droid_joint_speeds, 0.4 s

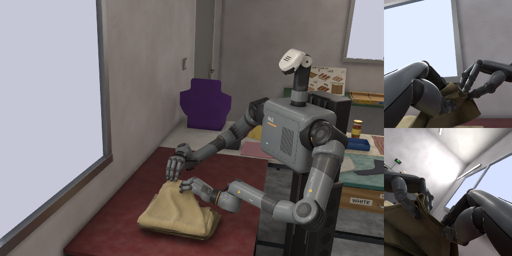R joints -15 52 -12 102 -29 38 69, 497 -231 154, 49 58 -64, 41 49 76, 0, tips 15 37 124, 24 52 125, 6 53 125, -13 48 121. L joints 35 33 -73 111 112 36 -41, 480 -163 145, 38 -84 -38, -63 7 -77, 2, tips 16 -33 125, 24 -52 125, 6 -52 124, -13 -48 121. Torso joints 688. Base. Camera 1131 1182 911, -43 -85 -32, -90 44 3

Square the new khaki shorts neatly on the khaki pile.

[-0.05, -0.23, 0.01, -0.22, 0.09, 0.26, -0.29, 1.00, 0.000, 0.000, 0.000, 0.000, 0.000, 0.000, 0.000, 0.000, 0.000, 0.000, 0.000, 0.000, 0.11, -0.04, -0.09, -0.03, 0.33, 0.03, -0.48, 1.00, 0.000, 0.000, 0.000, 0.000, 0.000, 0.000, 0.000, 0.000, 0.000, 0.000, 0.000, 0.000, 0.000, 0.000, 0.000, 0.000]
